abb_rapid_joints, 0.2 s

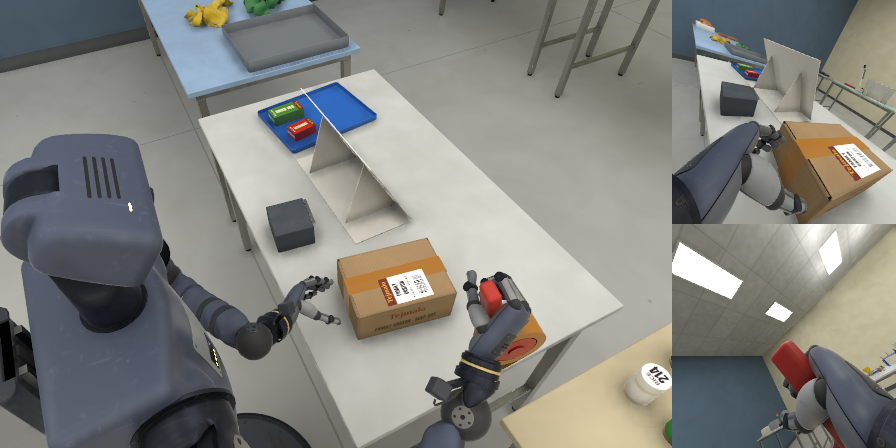R joints 14 26 -6 116 -58 14 161, 547 -147 436, 36 92 18, 66 -39 65, 0, tips -4 19 122, 20 36 76, 5 31 75, -8 22 72, -18 23 77. L joints 1 24 -63 124 -56 -96 147, 406 109 105, 82 -25 -52, -32 -95 -5, 85, tips 15 3 125, 21 -97 125, 4 -97 125, -13 -97 122, -27 -94 107. Torso joints 709. Base. Camera 145 -411 1024, 32 59 -75, 86 -50 -3
T_ROB_R: MoveAbsJ [14.2,25.6,-6.5,115.6,-58.4,14.1,160.7], vmax, fine, tool0;
T_ROB_R: g_MoveTo 0.0;
T_ROB_R: Set_thumb [-4.5,18.6,121.6];
T_ROB_R: Set_index [19.9,35.8,76.0];
T_ROB_R: Set_middle [5.0,30.9,74.6];
T_ROB_R: Set_ring [-7.6,22.1,71.6];
T_ROB_R: Set_little [-17.8,23.5,77.1];
T_ROB_L: MoveAbsJ [1.0,24.2,-63.1,123.8,-56.4,-95.6,146.7], vmax, fine, tool0;
T_ROB_L: g_MoveTo 84.7;
T_ROB_L: Set_thumb [14.6,3.0,124.8];
T_ROB_L: Set_index [21.3,-96.7,125.2];
T_ROB_L: Set_middle [3.6,-96.6,125.2];
T_ROB_L: Set_ring [-12.7,-97.3,121.9];
T_ROB_L: Set_little [-27.2,-94.5,107.1];
Set_torso [709.0];
Set_base [0.0,0.0,0.0];

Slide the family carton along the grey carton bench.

T_ROB_R: MoveAbsJ [14.3,25.9,-6.5,115.6,-58.5,14.2,160.6], vmax, fine, tool0;
T_ROB_R: Set_thumb [-8.2,24.6,120.4];
T_ROB_R: Set_index [20.0,34.8,71.5];
T_ROB_R: Set_middle [5.1,31.0,71.7];
T_ROB_R: Set_ring [-7.8,22.1,68.3];
T_ROB_R: Set_little [-15.2,24.2,76.9];
T_ROB_L: MoveAbsJ [-3.6,20.9,-57.9,118.0,-58.9,-92.2,152.9], vmax, fine, tool0;
T_ROB_L: g_MoveTo 85.0;
T_ROB_L: Set_thumb [15.3,3.4,125.0];
T_ROB_L: Set_index [21.3,-96.8,125.2];
T_ROB_L: Set_middle [3.7,-96.7,125.2];
T_ROB_L: Set_ring [-12.6,-96.9,121.8];
T_ROB_L: Set_little [-28.1,-97.9,105.4];
